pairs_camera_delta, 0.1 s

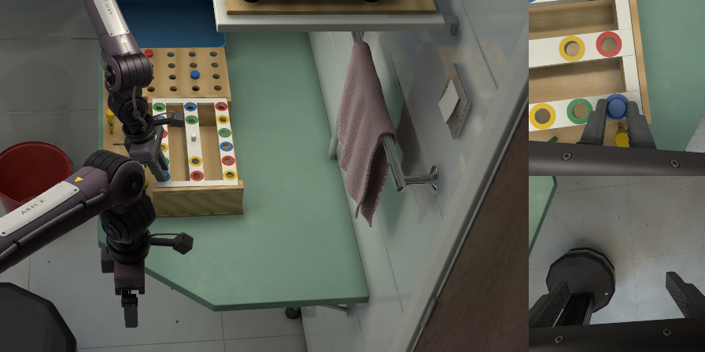R -226 195 1460, -9 65 76, 10 76 -64, 110. L -228 -10 1908, 25 65 72, -8 75 -65, 21. Base. Camera 2317, 9 -65 -76

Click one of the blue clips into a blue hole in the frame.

R: position x=+0 y=+0 z=+0 | L: position x=+0 y=+2 z=+3 grip=+16 | base forward=+0 left=+0 turn_left=+0.0
